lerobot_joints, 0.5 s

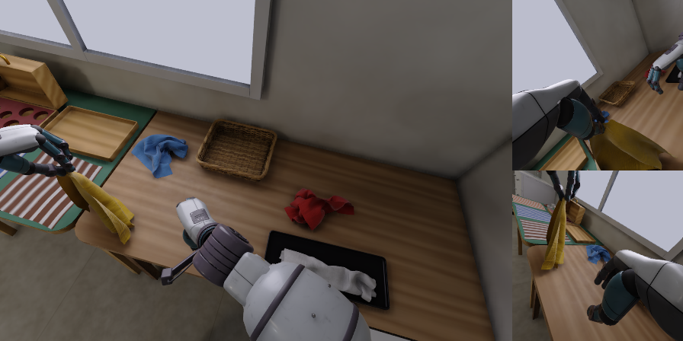R joints 106 46 -91 124 54 -43 41, 606 41 132, 1 22 -98, 64 75 17, 50, tips 21 23 153, 30 93 155, 6 93 154. L joints 91 101 -66 140 57 -34 44, 555 346 267, 29 -15 -95, -91 26 -32, 0, tips 22 -48 154, 31 -66 156, 6 -63 155. Torso joints 409. Base. Camera 440 -192 777, 54 22 -81, 46 -89 7
{"right_j1.pos": 105.5, "right_j2.pos": 46.0, "right_j3.pos": -90.9, "right_j4.pos": 124.0, "right_j5.pos": 53.8, "right_j6.pos": -43.2, "right_j7.pos": 41.2, "right_grip.pos": 42, "right_thumb_x.pos": 21.3, "right_thumb_y.pos": 23.1, "right_thumb_z.pos": 152.8, "right_index_x.pos": 30.0, "right_index_y.pos": 93.2, "right_index_z.pos": 154.7, "right_middle_x.pos": 5.8, "right_middle_y.pos": 93.1, "right_middle_z.pos": 154.3, "left_j1.pos": 90.7, "left_j2.pos": 100.6, "left_j3.pos": -65.9, "left_j4.pos": 140.2, "left_j5.pos": 57.4, "left_j6.pos": -33.9, "left_j7.pos": 44.4, "left_grip.pos": 0, "left_thumb_x.pos": 22.0, "left_thumb_y.pos": -48.2, "left_thumb_z.pos": 154.1, "left_index_x.pos": 31.2, "left_index_y.pos": -65.7, "left_index_z.pos": 155.6, "left_middle_x.pos": 5.8, "left_middle_y.pos": -63.3, "left_middle_z.pos": 155.1, "t1.pos": 409.0, "forward.pos": 0.0, "left.pos": 0.0, "turn_left.pos": 0.0}

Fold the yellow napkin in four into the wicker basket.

{"right_j1.pos": 96.1, "right_j2.pos": 49.4, "right_j3.pos": -84.1, "right_j4.pos": 128.3, "right_j5.pos": 36.8, "right_j6.pos": -44.6, "right_j7.pos": 62.8, "right_grip.pos": 42, "right_thumb_x.pos": 21.4, "right_thumb_y.pos": 22.7, "right_thumb_z.pos": 152.8, "right_index_x.pos": 29.8, "right_index_y.pos": 93.8, "right_index_z.pos": 154.6, "right_middle_x.pos": 5.8, "right_middle_y.pos": 93.0, "right_middle_z.pos": 154.4, "left_j1.pos": 92.6, "left_j2.pos": 99.7, "left_j3.pos": -63.0, "left_j4.pos": 139.8, "left_j5.pos": 60.8, "left_j6.pos": -34.2, "left_j7.pos": 46.6, "left_grip.pos": 0, "left_thumb_x.pos": 23.4, "left_thumb_y.pos": -66.4, "left_thumb_z.pos": 148.1, "left_index_x.pos": 29.7, "left_index_y.pos": -53.0, "left_index_z.pos": 150.7, "left_middle_x.pos": 6.2, "left_middle_y.pos": -58.2, "left_middle_z.pos": 152.4, "t1.pos": 409.5, "forward.pos": 0.0, "left.pos": 0.0, "turn_left.pos": 0.0}
